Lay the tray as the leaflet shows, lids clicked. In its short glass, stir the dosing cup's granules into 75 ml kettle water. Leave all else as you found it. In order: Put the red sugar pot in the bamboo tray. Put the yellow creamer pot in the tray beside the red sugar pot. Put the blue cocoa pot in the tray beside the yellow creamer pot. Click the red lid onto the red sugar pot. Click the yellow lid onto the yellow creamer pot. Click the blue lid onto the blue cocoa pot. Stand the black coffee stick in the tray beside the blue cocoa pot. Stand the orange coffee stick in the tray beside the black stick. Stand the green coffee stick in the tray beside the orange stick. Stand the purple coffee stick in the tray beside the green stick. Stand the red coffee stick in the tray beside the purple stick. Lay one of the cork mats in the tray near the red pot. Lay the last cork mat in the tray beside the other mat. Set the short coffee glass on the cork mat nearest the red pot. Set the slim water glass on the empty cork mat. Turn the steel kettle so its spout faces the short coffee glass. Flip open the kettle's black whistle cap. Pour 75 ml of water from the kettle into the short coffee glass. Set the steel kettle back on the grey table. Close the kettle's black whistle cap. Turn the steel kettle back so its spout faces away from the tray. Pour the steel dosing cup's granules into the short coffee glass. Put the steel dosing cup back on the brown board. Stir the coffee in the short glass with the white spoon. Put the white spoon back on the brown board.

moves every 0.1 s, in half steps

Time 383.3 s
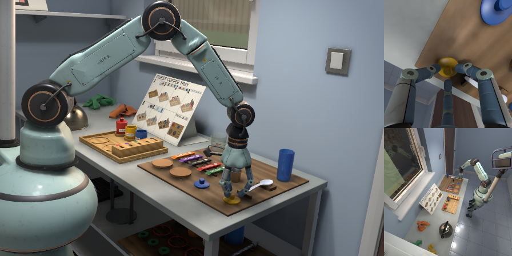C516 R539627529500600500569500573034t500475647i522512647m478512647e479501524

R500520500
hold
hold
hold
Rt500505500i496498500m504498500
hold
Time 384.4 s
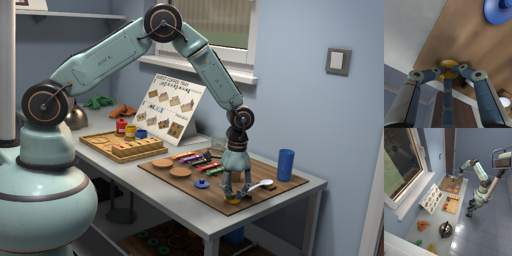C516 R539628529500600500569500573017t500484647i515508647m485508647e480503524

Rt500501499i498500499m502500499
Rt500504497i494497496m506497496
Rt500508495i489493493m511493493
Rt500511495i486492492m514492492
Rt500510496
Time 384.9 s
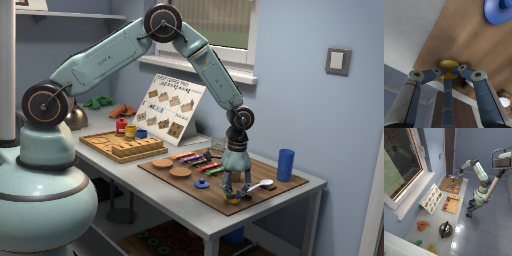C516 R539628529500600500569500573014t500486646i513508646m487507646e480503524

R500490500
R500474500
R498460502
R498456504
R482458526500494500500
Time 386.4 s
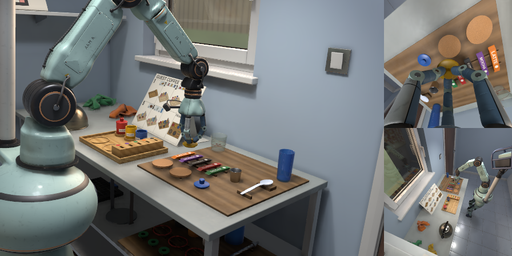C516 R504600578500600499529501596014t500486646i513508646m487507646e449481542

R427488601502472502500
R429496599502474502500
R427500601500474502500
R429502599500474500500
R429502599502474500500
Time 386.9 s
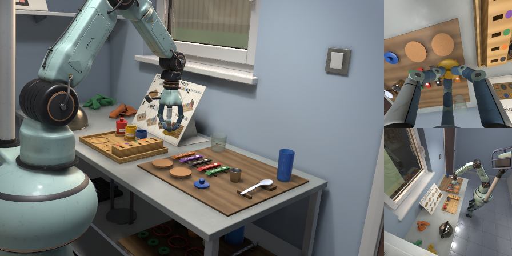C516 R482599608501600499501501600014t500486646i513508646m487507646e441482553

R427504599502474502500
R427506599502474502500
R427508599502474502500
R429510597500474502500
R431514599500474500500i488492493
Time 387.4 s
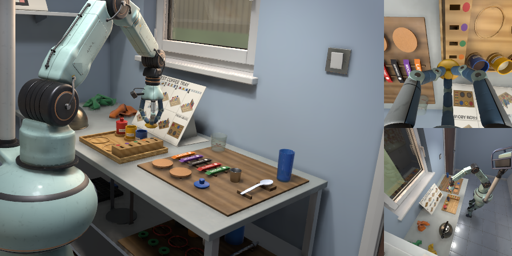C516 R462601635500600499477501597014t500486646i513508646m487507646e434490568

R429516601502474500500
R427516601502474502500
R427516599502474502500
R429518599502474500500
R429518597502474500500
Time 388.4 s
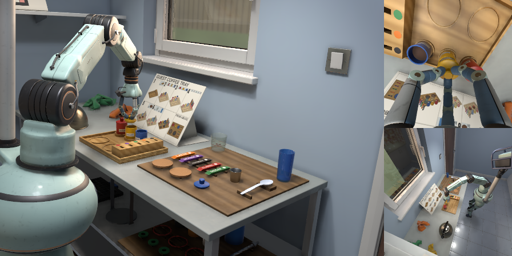C516 R437606670500600500447500585014t500486646i513507646m487507646e423512591

hold
R502520502500500498500i489493494m512494493
R506538501500500496500t500508496i490494495m511495495
R504534502t500507496i491494495m510495495
R502518500500500498500t500507497i491495496m509495496
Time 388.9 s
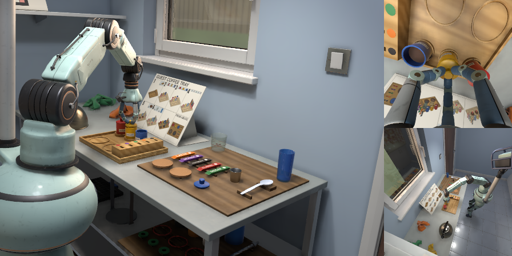C516 R438612671502600499447501585014t500486646i514507646m487508646e423515592

R500512498t500506497i492495496
R500510500m509496496
R500514500
R500518500m508496496
R500522500i493496497
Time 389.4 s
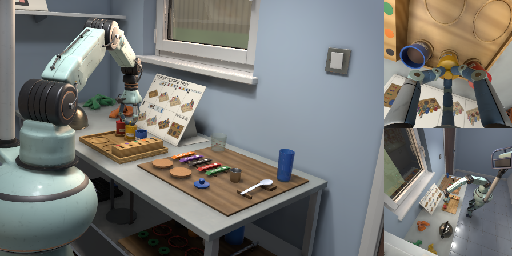C516 R438614670502600500447501585014t500486646i514507645m487507646e423516593

R500528500
R500532500t500505498i492496497
R500538500
hold
hold
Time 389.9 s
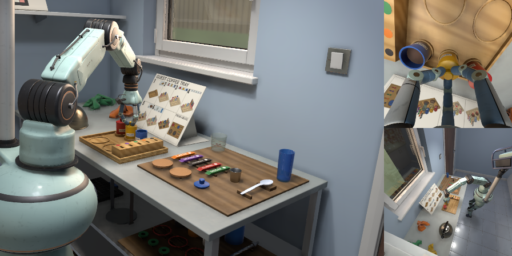C516 R438614670502600501447501585014t500486645i514507645m487507645e423516593

R500520500
R500504500
R500494500
R500488500
R500488500
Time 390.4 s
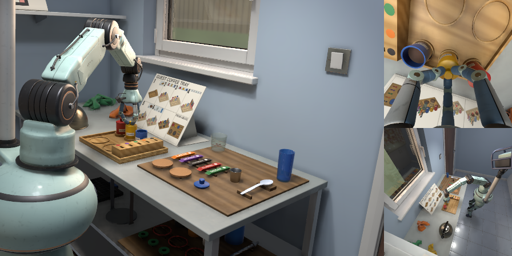C516 R438612670502600499447502585015t500485646i514507646m486507646e423516593

hold
hold
hold
R500506500
R500510500
R500510500
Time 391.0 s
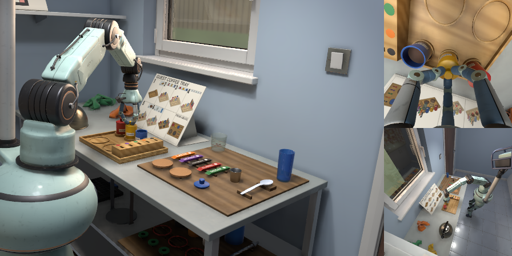C516 R438613670502600499447502585015t500486646i514507646m486507646e423516593

R500506500
hold
R500504500
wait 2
Rt500503499i496498498m504498498
Rt500499500i499500500m501500500
Rt500498500i502501500m498501500
Rt500496500i504502500m496502500
Rt500492500i507504500m493504500
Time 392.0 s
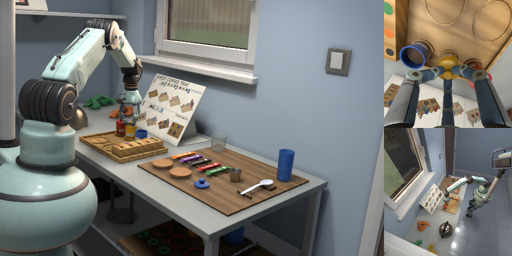C516 R438614671502600499447502585019t500482646i515508645m484508645e423516593

Ri509505501m492505501
Rt500493500i509506501m492506501
Rt500496501i507505502m493505502
R500488500t500499501i506504502m494504502
R500460500
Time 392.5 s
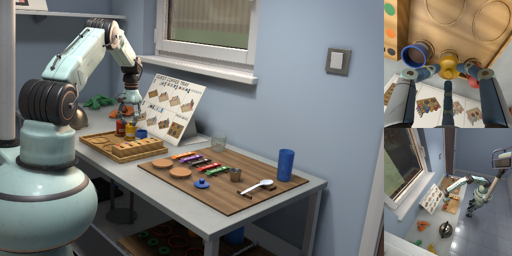C516 R438612670502600499447502585039t500475647i525514647m475515647e423515593

R502432496500504500500i500500501m500499500
R507418487500512500500i497498500m503498500
R526430461498520500500m504498499
R551464427498524500500i497498499
R567490401500526500500
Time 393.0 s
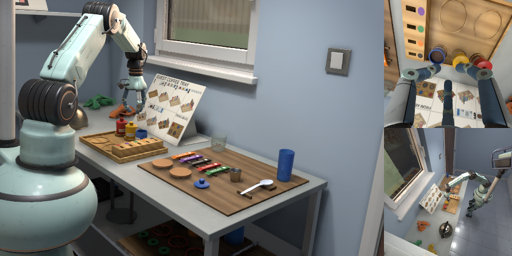C516 R446597659502600499461502592035t500475647i522513647m478513647e425502584

R570498395500526500500
R570500395500526500500
R570500397500524500500
R570500397498524500500
R572498395498526500500
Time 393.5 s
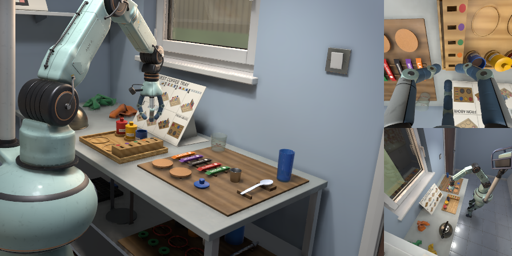C516 R463596633501600500482501598034t500475647i522512646m478513646e433488566

R570498395500526500500
R568500397500526500500
R570502397498526500500
R570502397498526500500
R570506397498526500500
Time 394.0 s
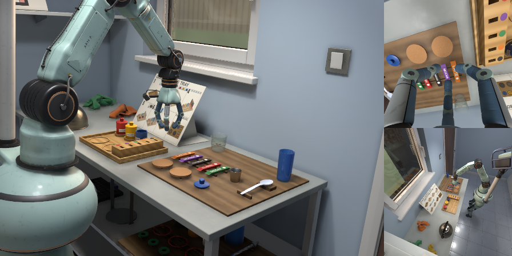C516 R484597602500600500509500600034t500475647i522512646m478513646e439481551

R570514395500526500500
R570520397500526498500
R569526401498526498500
R569532401498526500500
R567536403500524500500
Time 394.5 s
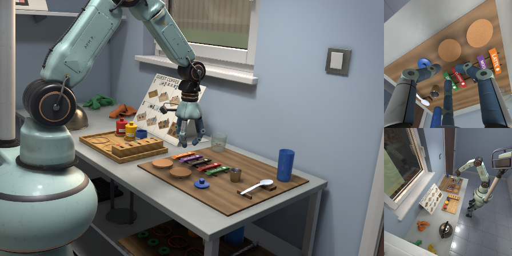C516 R504604573500600500533500594034t500475647i522512646m478513646e449481541

R567538399500526498500
R567538401498526498500
R553530423498520500500
R525512467
R505502493
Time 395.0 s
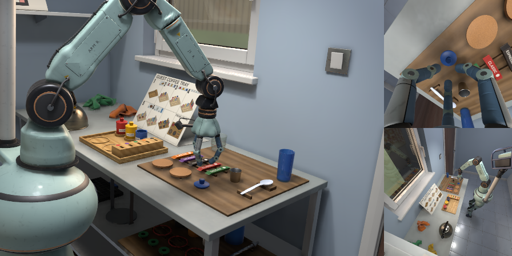C516 R516610555500600500548500588034t500475647i522512646m478513646e459485534

hold
hold
R500536502
R500568504500500498500
R500570504
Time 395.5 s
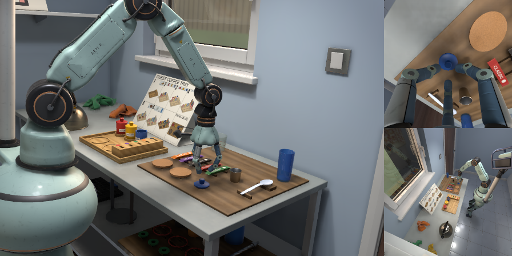C516 R516620555501600500548500588034t500475647i522512646m478513646e463489536

R500550502
R498538500
R500534500
R500520500
hold
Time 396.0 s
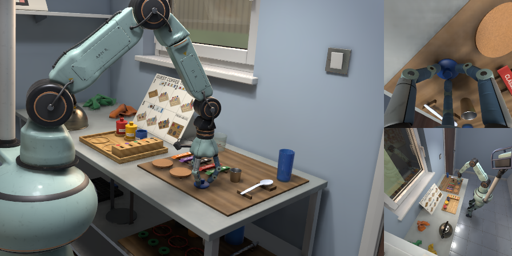C516 R516628556501600500548500588034t500475647i522512646m478513646e468495539

hold
Rt500506500i496498500m504497500
hold
Rt500506499i496498500
Rt500506500i496498500m504498500
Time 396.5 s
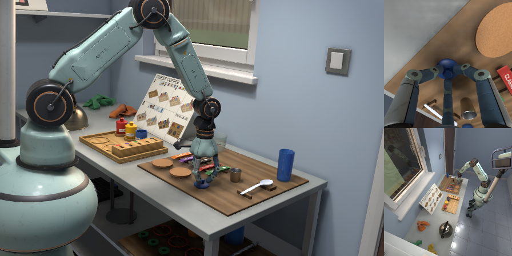C516 R516628556501600500548500588025t500481647i518511647m482511646e468495539

Rt500505500i496498500m504498500
Rt500505500i496497500m504498500
Rt500505500i496497500m504497500
Rt500501499i499499499m501499499
Rt500505497i494497496m506496496
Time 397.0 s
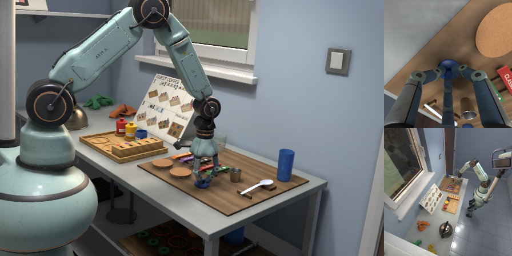C516 R516628556501600500548500588017t500486647i515508647m485509647e468495539

R500502500t500509495i489494494m511493494
R500498500t500511495i486492493m514492493
R500482500i487493493
R500464500t500510495
R498456502
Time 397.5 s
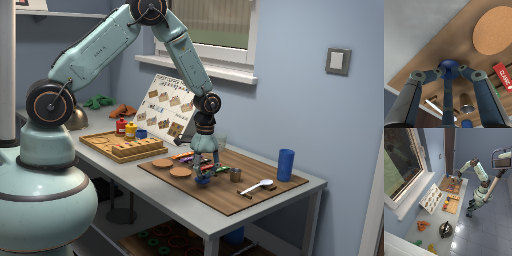C516 R516623556501600500548500588014t500487646i514508646m486508646e466492538

R491454511500498500500
R472450543500486502500
R453444575500476502500
R443442592500470500500
R437444596500468500500
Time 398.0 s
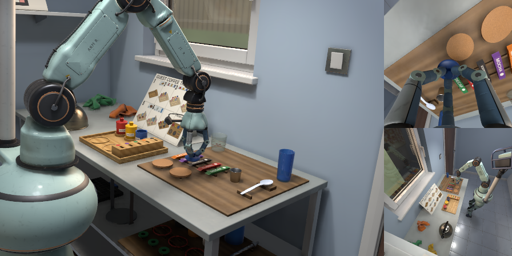C516 R505608572501600500531500595014t500487646i514508646m486508646e454484541

R437450596500470500500
R437458600500470502500
R436468603500468502500
R432476603500468502500
R432486605502470502500
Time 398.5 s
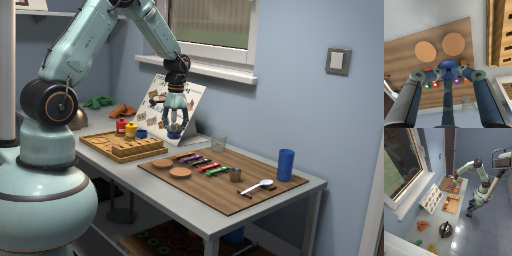C516 R487599600501600499502501600014t500487646i514508646m486508646e443481549

R432496607502470502500
R434504605500470500500
R432508607500468500500
R434512603502470502500
R434516603502470502500
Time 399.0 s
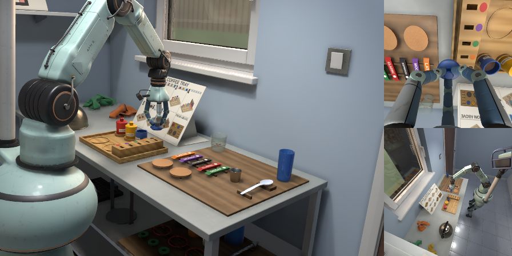C516 R470600626501600499476501597014t500487646i514508646m486508646e436488564

R434520603502470500500
R434522605502470500500
R434524605500470502500
R437524596500472502500
R462514560502482500500
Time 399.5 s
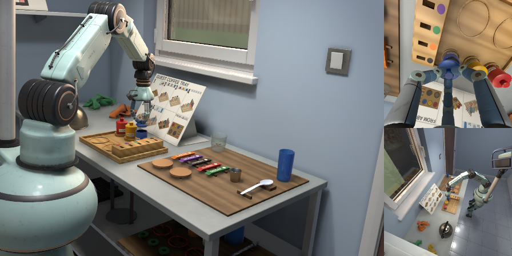C516 R451607656501600499449501586014t500487646i514508646m486508646e430502582

R488504519
hold
hold
hold
hold
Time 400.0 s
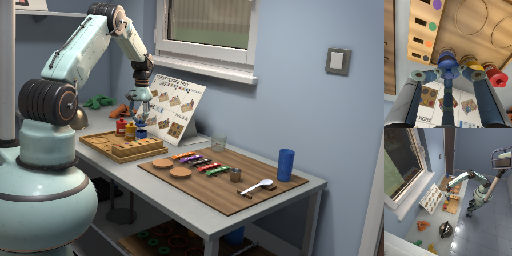C516 R451607656501600500448501585014t500487646i514508646m486508646e429503583

R504518496t500508496i488495494m511493494
R505534491i489496495m510493495
R505530493t500507496i490496495m509494495
R502516498t500507497i491496496
R500512500t500506497m509495495
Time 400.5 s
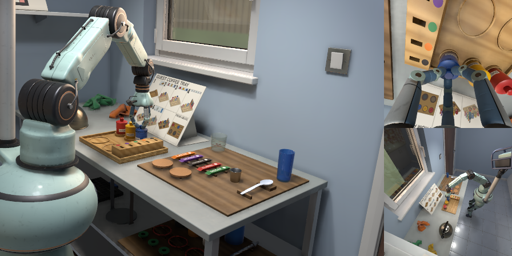C516 R452612655501600500448501585014t500487646i513508646m486508646e430505584

R500512500i492497496
R500514500m508495496
R500516500
R500522500i492497497
R500526500t500505498
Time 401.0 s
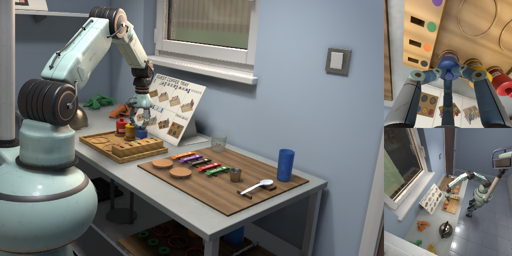C516 R452614655501600501448500585014t500487645i513508645m486508645e430506585

R500530500i493496497m507496497
R500534500
R500536500
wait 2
R500518502
R500502502
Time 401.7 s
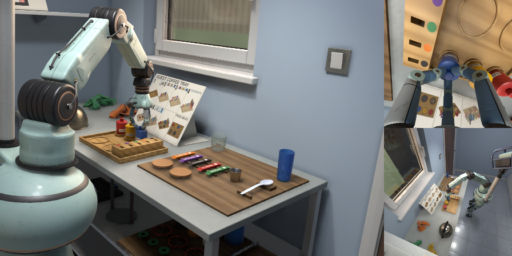C516 R452614655501600500448501585014t500487645i514508645m486508645e430506585

R500492502500500500500
R500486500t500506498
hold
hold
hold
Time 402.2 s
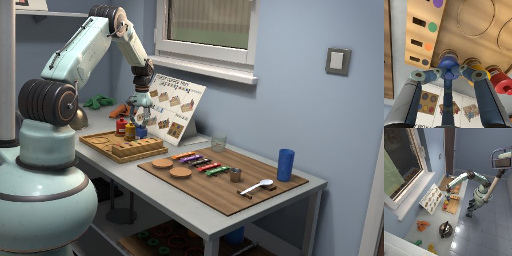C516 R452612655501600500448500585014t500487646i514508646m486508646e430505584

R500504500
R500508500
R500508500
R500506500
R500504500
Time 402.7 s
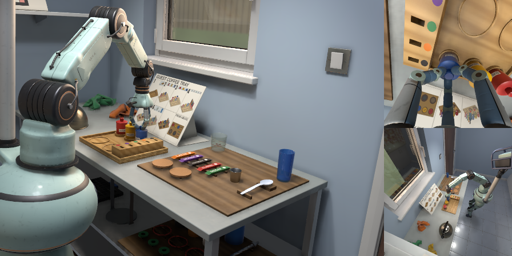C516 R452614655501600500448500585014t500487646i514508646m486508646e430505584

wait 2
Rt500503498i496498498m504498498
Rt500499500i500499500m500499500
Rt500498500i502501500m498501500
Rt500496500i504502500m496502500
Rt500491500i506504500m494504500
Ri507504500m494504500
Ri505503501m494503501
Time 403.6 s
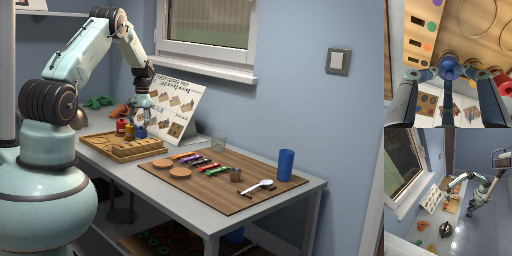C516 R452614655501600500448500585028t500479646i519512646m480512646e430505584

Ri504502501
R500486500m497502501
R500458500i503501501m497501501
R500438500i498499500m502499500
R500430500m503498500
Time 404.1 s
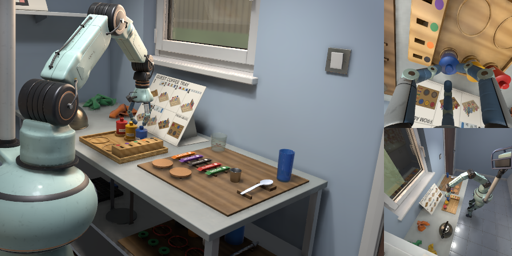C516 R452606655501600500448500585035t500477646i523513647m477513647e429502582

R500448500
R500476500m502499500
Ri499499500
hold
hold
Rt500495500i503502500m497502500
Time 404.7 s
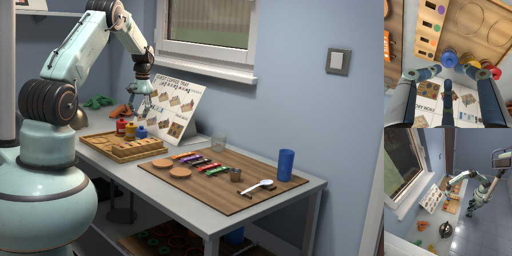C516 R452599655501600500448500585030t500477646i520511646m480512647e429499580

Rt500493502
hold
Rt500493501
Rt500493501
Rt500493501
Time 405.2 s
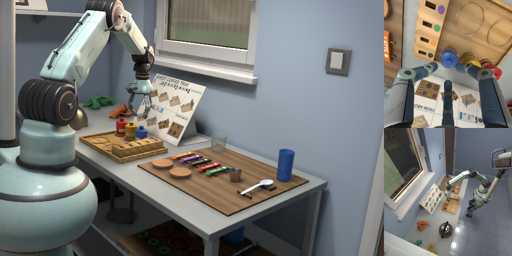C516 R452599655501600500448500585041t500468648i523513646m477513647e429499580

Rt500493501
Rt500493501
Rt500493501
Rt500493500
Rt500493500
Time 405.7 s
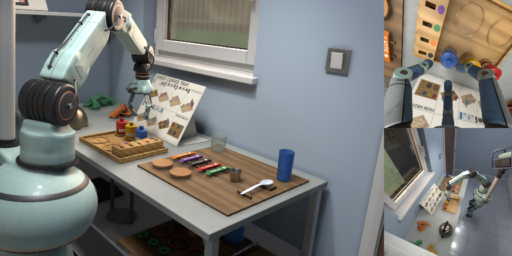C516 R452599655501600500448500585049t500456650i523513646m477513647e429499580

Rt500493500
R508502495500504500500t500493500
R545512472500526500500t500493500
R585522446500548500500t500493500
R606526432500560500500t500493499
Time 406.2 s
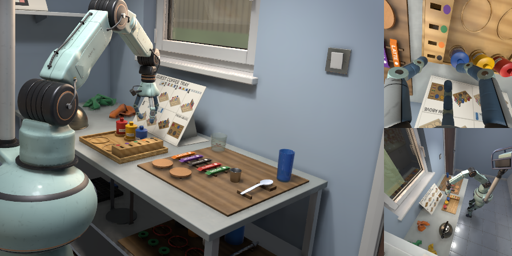C516 R461601649501600500465500594057t500445650i523513646m477514647e433498577

R608524429500562500500t500493499
R604526432500560500500t500493499
R606526432500560500500t500493499
R606526432500560500500t500493499
R606526432500562500500t500493499
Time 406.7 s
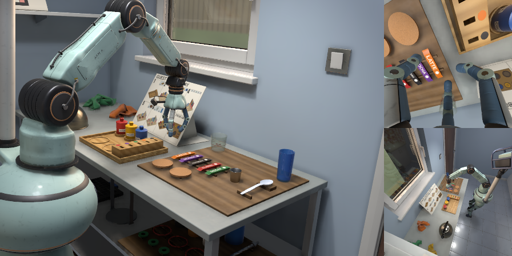C516 R491608630500600500523500597064t500434648i523513646m477514647e448499570

R604526434498560500500t500493498
R604526434498560500500t500493498
R608526431500562500500t500493498
R600524434500556498500t500493498
R560514460500534498500t500493498
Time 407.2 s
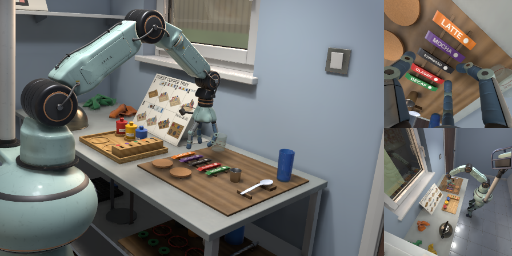C516 R519615612499600500571500570071t500423645i523513646m477514647e464507563

R521506486t500493498
Rt500493497
Rt500493497
R498504502500500500500t500485493
R498532504
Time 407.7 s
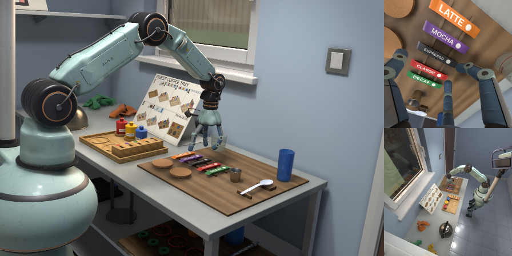C516 R522616610500600500575500566080t500410640i523513646m477514647e466508562

R499560506498500500500t500489495
R498558504t500492496
R498538502500500498500t500492496
R498528500t500492494
R498526500t500491493
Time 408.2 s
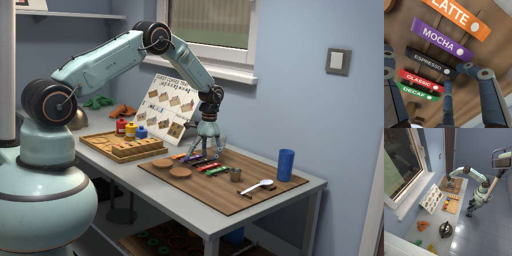C516 R522629611500600499575500566091t500393632i523513646m477514647e468515566

R500518500t500491492
hold
Rt500499498
Rt500501500
Rt500501500i493496500m507496500
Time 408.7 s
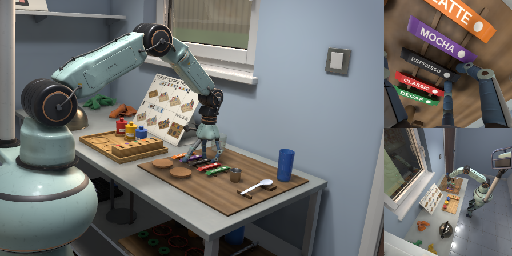C516 R522631611500600500575500566095t500387626i523513646m477514647e469516566

Rt500497498
Rt500497498
Rt500497498
Rt500501500i497499500m503498499
Ri496498500m504498499
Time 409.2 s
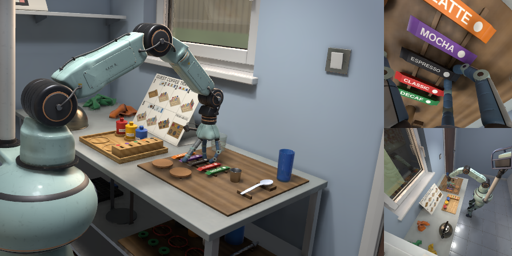C516 R522631611500600500575500566088t500385625i518510647m482510647e469516566

Rt500500499i495498499m505498498
Rt500497498m506499498
Rt500497498i495499498
Rt500497498i495499497m506500498
hold
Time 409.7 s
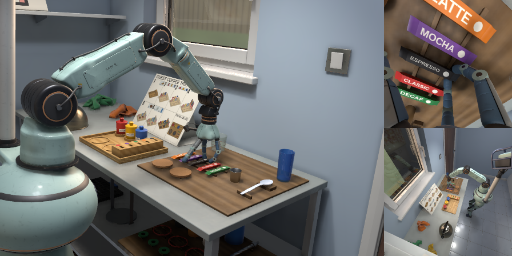C516 R522631611500600500575500566086t500385625i517509647m483509647e469516566

hold
R498480498i500501500m500501500
R494458497t500498498m499500500
R489444489t500499499
R482440484i499500500m501499500
